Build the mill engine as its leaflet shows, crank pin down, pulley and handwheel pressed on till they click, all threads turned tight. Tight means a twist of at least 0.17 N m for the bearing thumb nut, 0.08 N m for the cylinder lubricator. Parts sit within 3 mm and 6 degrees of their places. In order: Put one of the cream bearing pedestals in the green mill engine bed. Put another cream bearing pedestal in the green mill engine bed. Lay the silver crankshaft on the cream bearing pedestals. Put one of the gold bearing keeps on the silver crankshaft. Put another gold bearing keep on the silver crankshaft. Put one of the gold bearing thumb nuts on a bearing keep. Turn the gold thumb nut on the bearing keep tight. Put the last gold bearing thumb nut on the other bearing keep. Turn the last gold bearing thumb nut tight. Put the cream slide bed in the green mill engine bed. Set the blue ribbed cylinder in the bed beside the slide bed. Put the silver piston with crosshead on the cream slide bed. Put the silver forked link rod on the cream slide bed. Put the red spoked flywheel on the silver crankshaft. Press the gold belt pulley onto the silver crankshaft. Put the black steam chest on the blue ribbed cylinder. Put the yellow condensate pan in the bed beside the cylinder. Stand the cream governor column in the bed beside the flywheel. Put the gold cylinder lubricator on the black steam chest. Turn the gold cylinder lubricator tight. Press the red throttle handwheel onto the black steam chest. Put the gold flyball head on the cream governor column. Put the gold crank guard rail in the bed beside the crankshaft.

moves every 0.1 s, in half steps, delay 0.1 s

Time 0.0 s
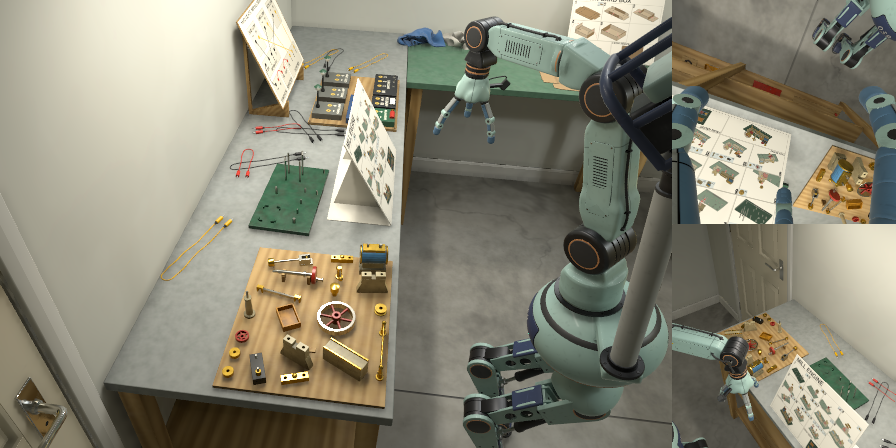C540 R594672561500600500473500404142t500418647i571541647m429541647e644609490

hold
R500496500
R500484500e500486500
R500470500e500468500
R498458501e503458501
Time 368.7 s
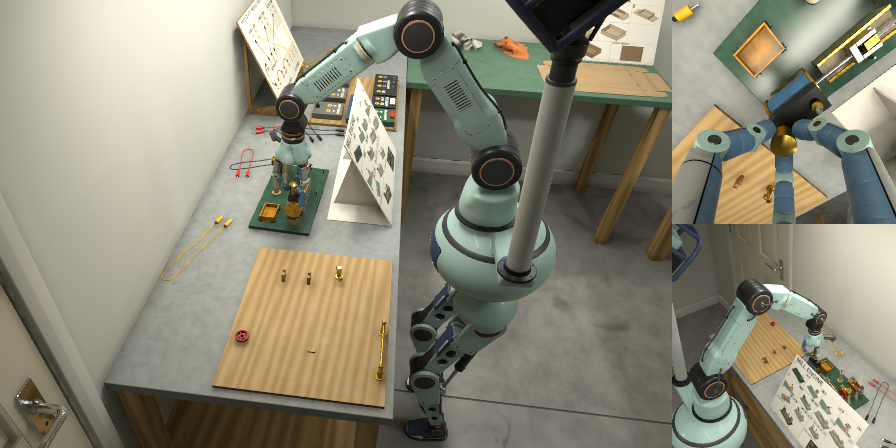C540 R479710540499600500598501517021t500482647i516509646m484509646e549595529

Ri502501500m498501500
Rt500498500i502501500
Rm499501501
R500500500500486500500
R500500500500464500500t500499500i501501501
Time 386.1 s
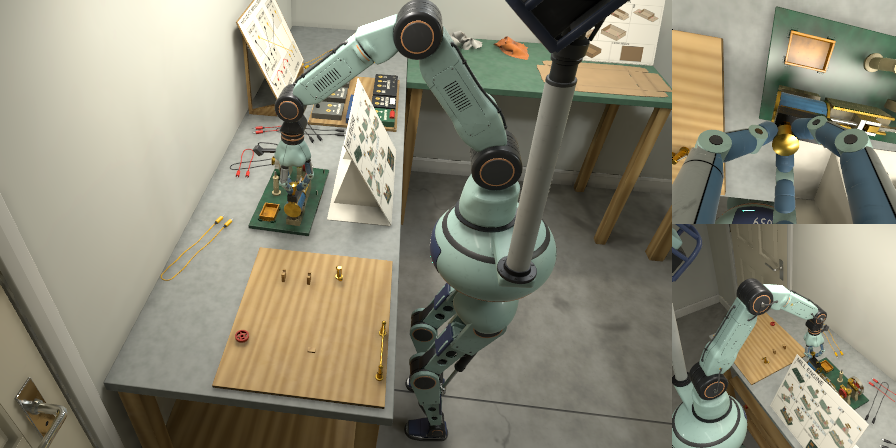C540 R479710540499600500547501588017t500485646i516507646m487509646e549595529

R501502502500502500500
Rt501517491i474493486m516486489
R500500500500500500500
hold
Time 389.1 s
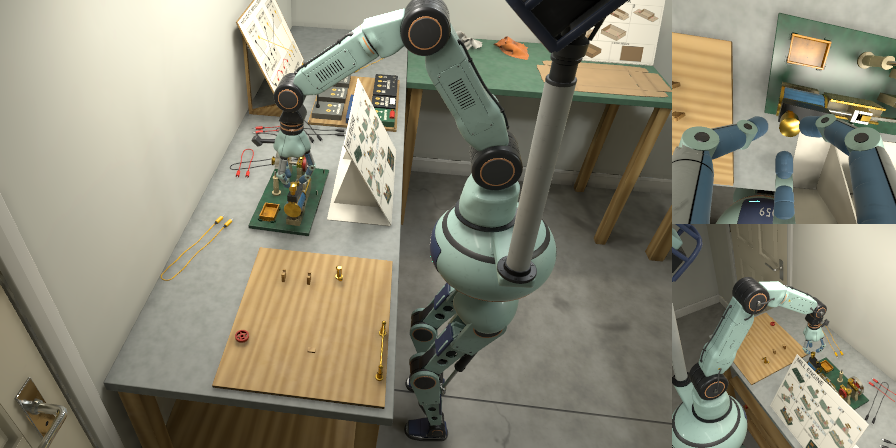C540 R478702537499600500548501588037t500473646i523513646m478513646e552593528

R482500422500494500500t500498500
R476510403500490500500
R475518389500488500500
R473524381500488500500
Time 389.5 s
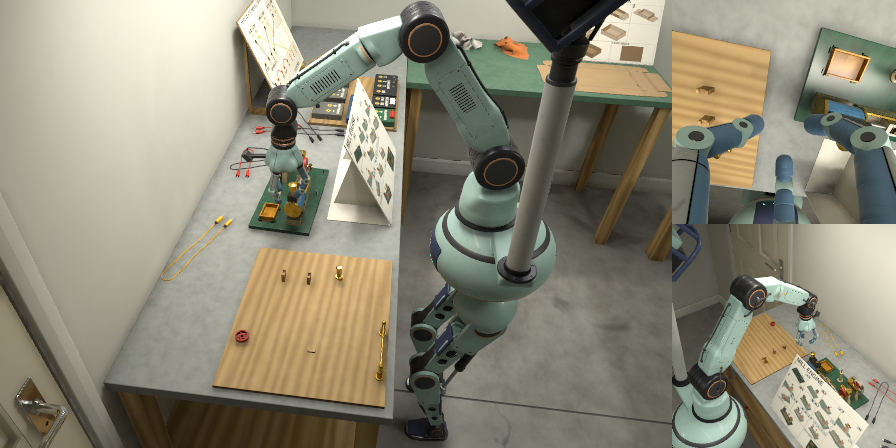C540 R474703518499600500543500590044t500470646i526515646m474515646e550594522

R472528379498486499500
R472532379498484499500
R473536381498484501500
R473538381498484501500
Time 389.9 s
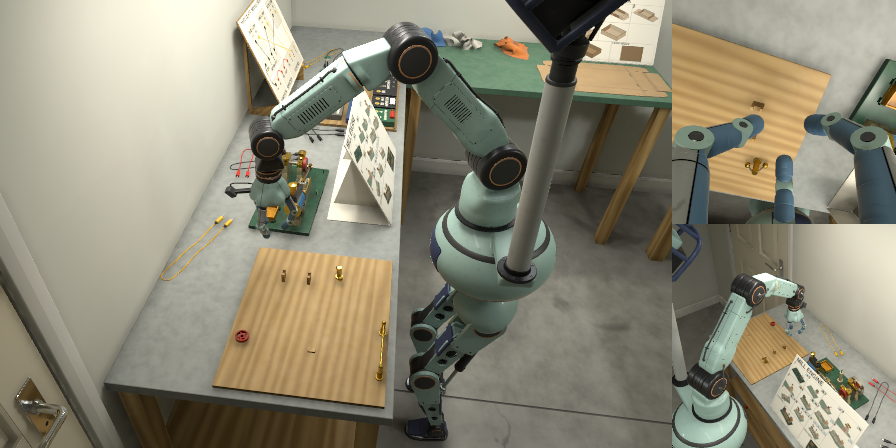C540 R468709492500600500532499595044t500470646i526515647m474515646e542601510

R473538381498484501500
R473540381500486500500
R473544383500486500500
R472544387498486501500
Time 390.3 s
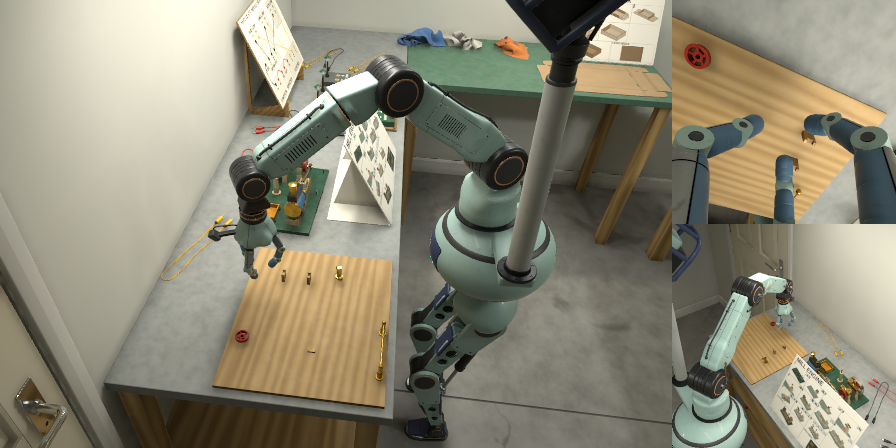C540 R462718466501600501521499598044t500470646i526515647m474515646e534613497

R474542395499490502500
R478540409499492502500
R483536426498492501500
R486528448
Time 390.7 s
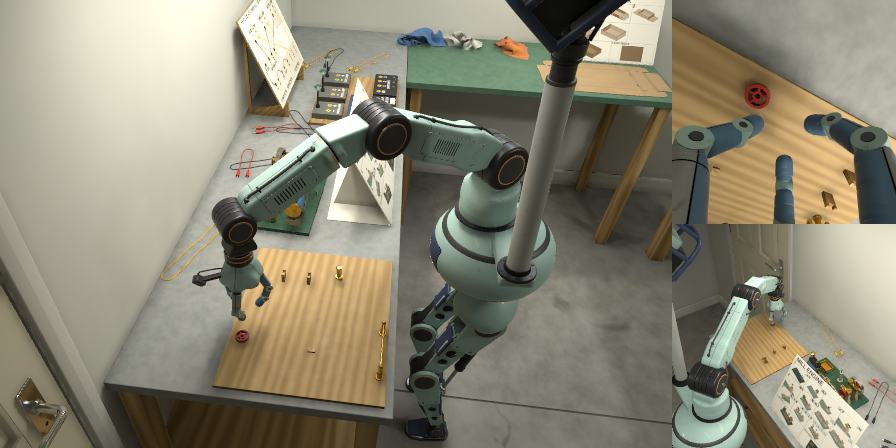C540 R458727444501600501514499599044t500470646i526515647m474515646e529630484

R490520463
R495512481
R498504494
hold
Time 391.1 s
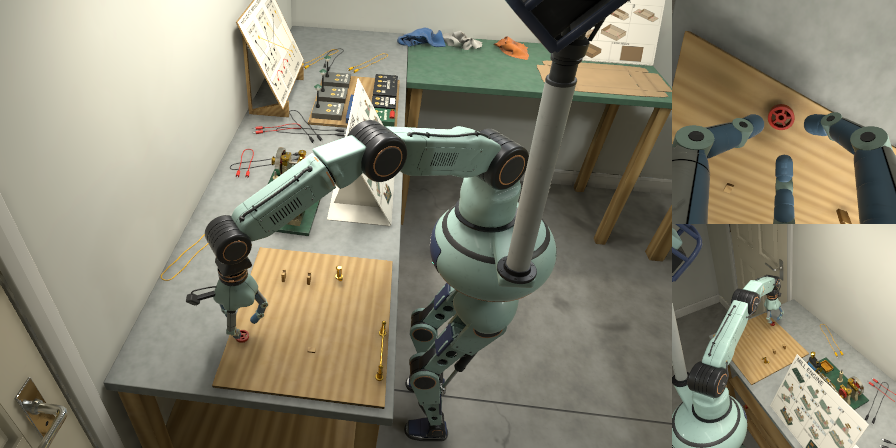C540 R456731437501600501512499599044t500470646i526515647m474515646e527640479

hold
R500514500499498502500
R501526498
R501534498
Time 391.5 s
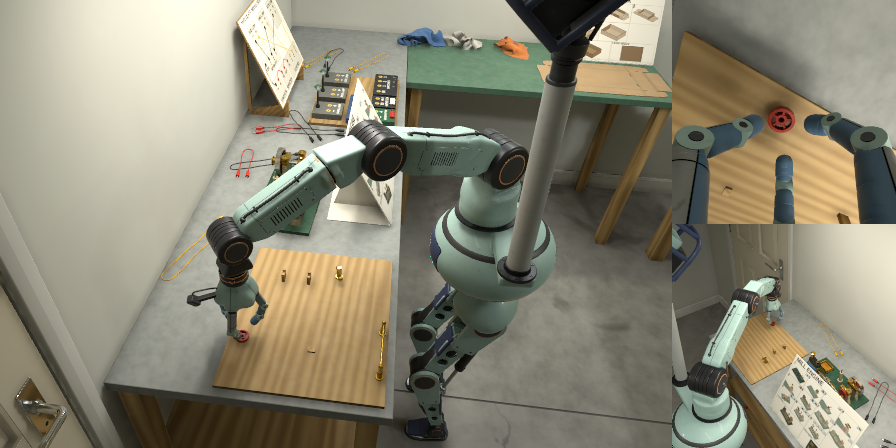C540 R456733437500600500512500599044t500470646i526515647m474515646e527640479

R499536498
R498530501
R498520501
R500512500
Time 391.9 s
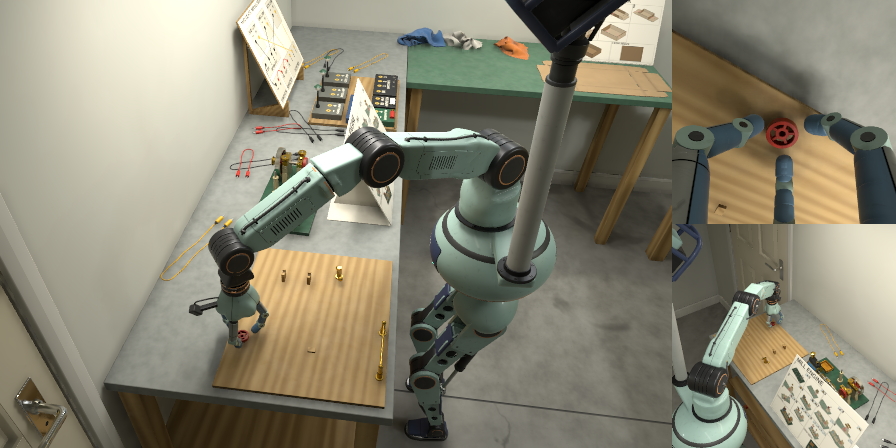C540 R456739437500600500512500599044t500470646i526515647m474515646e526644478

hold
R500500500
hold
Rt500505500i496497500m503498500
hold
Rt500505500i496497500m503498500
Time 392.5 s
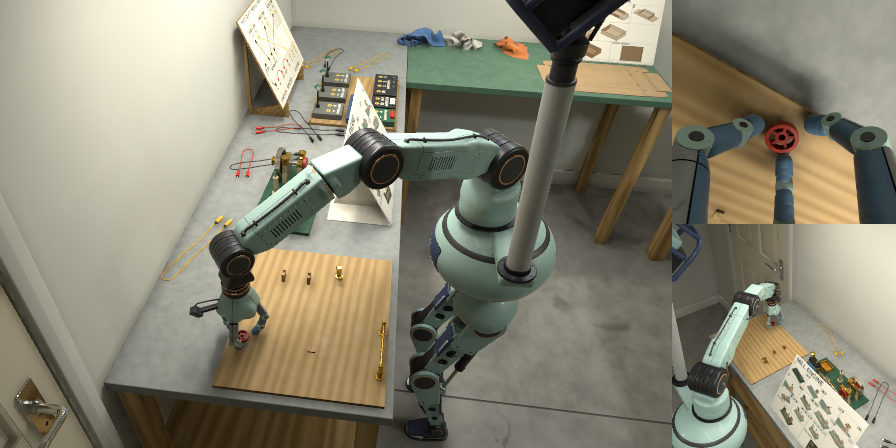C540 R456740437500600500512500599042t500472646i525515647m475515646e526645478

Rt500505500i496498500m503498500
Rt500505500i496498500m503498500
Rt500505500i496498500m503498500
Rt500501500i499500500m503498500
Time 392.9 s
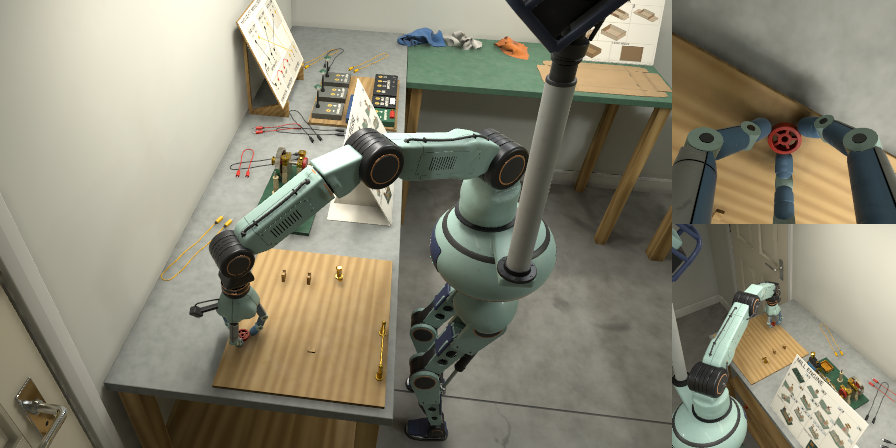C540 R456740437500600500512500599031t500478647i520512647m479512646e526645478

Rt500503499i496497498m503498499
Rt500507496i491494495m508495496
Rt500510496i488493494m511494495
Rt500509496m511494495
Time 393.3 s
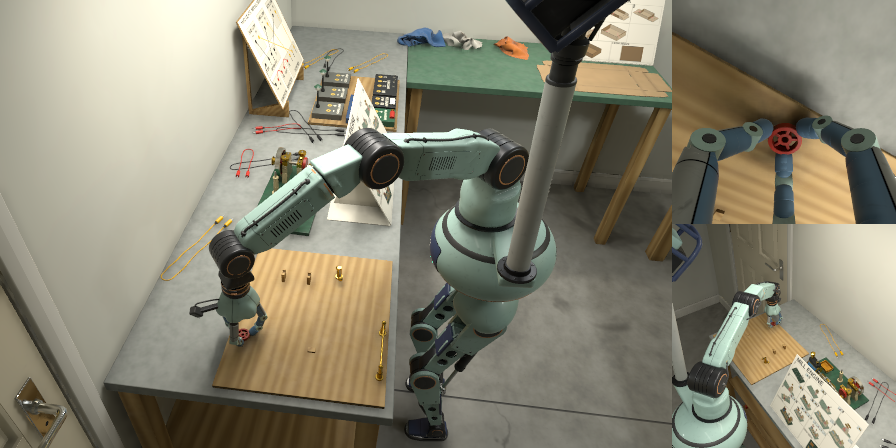C540 R456740437500600500512500599028t500480646i519511646m480512646e526645478

hold
hold
R502486506500498500500i488494495m511493495
R505472517500496500500
